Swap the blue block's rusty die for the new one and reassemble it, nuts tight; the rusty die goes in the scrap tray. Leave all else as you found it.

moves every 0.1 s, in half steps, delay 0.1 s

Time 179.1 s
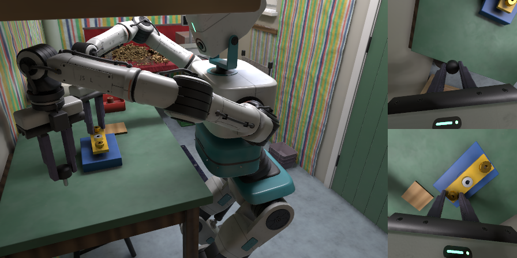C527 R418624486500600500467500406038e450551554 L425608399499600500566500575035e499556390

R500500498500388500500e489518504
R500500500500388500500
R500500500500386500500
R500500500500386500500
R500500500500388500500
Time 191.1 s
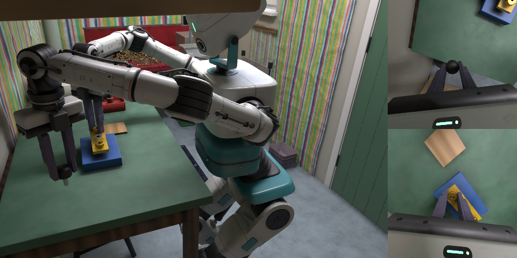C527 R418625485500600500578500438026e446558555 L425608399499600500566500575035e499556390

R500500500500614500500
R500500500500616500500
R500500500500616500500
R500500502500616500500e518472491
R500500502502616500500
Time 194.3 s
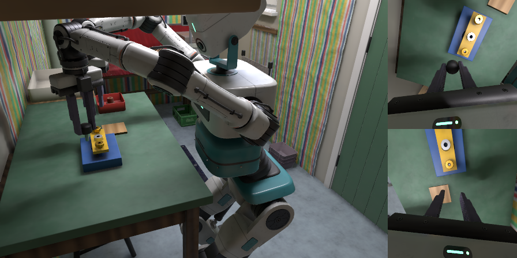C527 R410607513500600499400500494044e458543569 L423605456499600500566501575035e487549415

R472482591502486500500e503518557 L497522599e476506561
R477490583502486500500e496528552 L498526581e482508552
R479500568502488500500e497526542 L500528555e485508532
R485510546502492500500 L500526528
R492512525502494500500 L500518512
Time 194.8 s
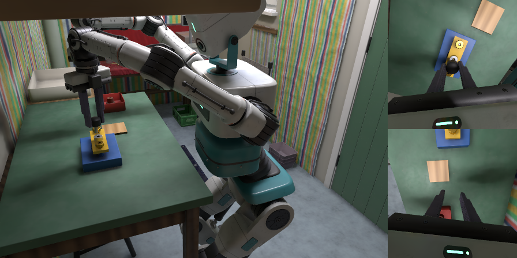C527 R404606531500600500401500484044e459549583 L423612472499600500566501575035e483552426

R498508510
L500500500
hold
hold
hold
L500506500
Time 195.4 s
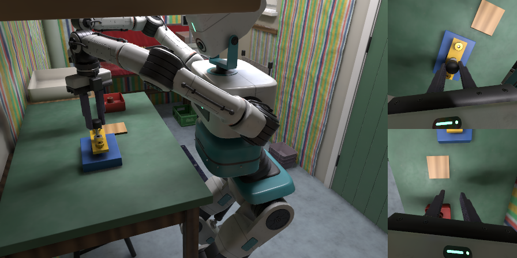C527 R404607532500600500402500482044e459549583 L423613472499600500566500575035e482552426

L500514500
L500516500
L500512500
hold
hold
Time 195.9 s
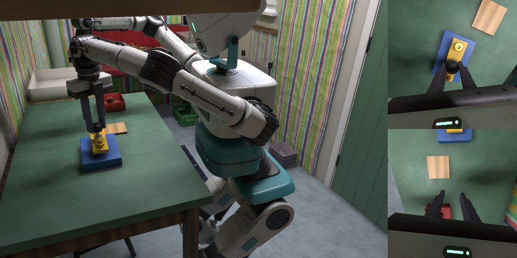C527 R404607532500600500402500482044e459549583 L423616472499600500566500575035e482553425

hold
L500514500
L500528500
L500528500
L500518500
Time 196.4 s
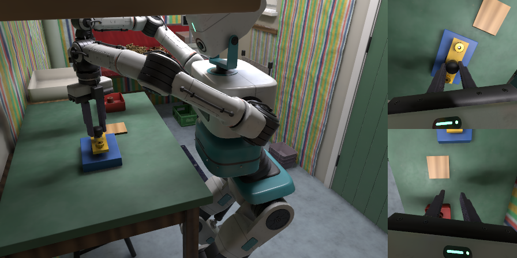C527 R404607532500600500402500482044e459549583 L423621472499600500566500575035e481555424

hold
hold
L500502500500500500535
hold
hold
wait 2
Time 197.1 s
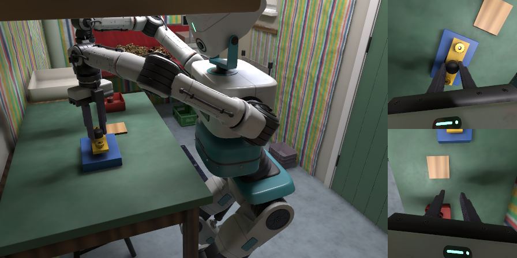C527 R404607532500600500402500482044e459549583 L423622472499600500566500575056e481555423

L500500500
L500498500
L500492500
L500482500
L500470500e506486511
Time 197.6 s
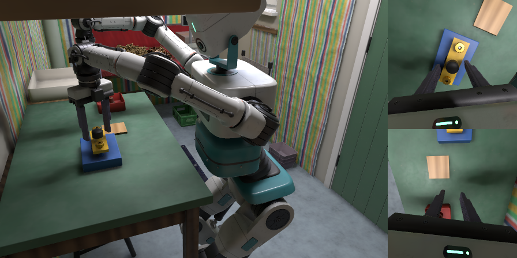C527 R404607532500600500402500482044e459549583 L423620472499600500566500575070e481555424

L504458499e508480511
L521450493e517474495
L542448488e528466476
L568448480e541460456
L587450475e551458445
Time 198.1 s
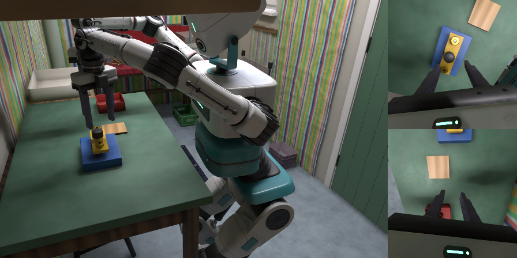C527 R404607532500600500402500482044e459549583 L432607470499600500566500575070e488547419

L589460475e553464446
L580474478e548474453
L563492484e534486463
L543506486e520496473
L521508493e508500487
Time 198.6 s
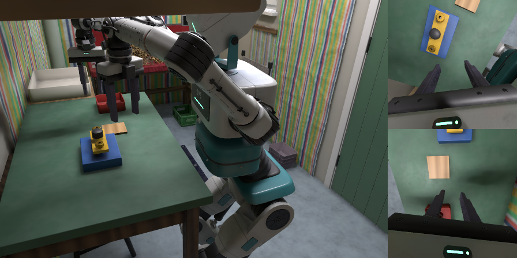C527 R404607532500600500402500482044e459549583 L451602464499600500566501575070e500540407

L506504499
hold
hold
hold
hold
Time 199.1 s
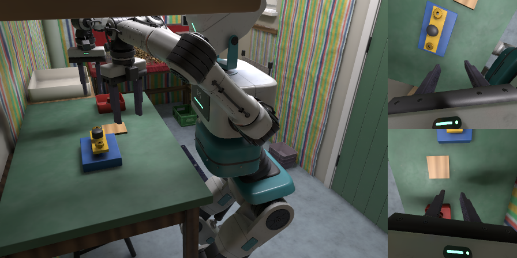C527 R404607532500600500402500482044e459549583 L452602464499600500566500575070e500541406

hold
hold
hold
hold
hold
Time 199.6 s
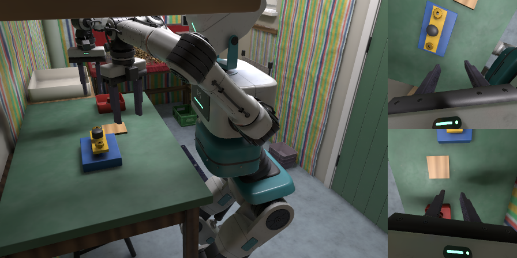C527 R404607532500600500402500482044e459549583 L452602464499600500566500575070e500541406

done
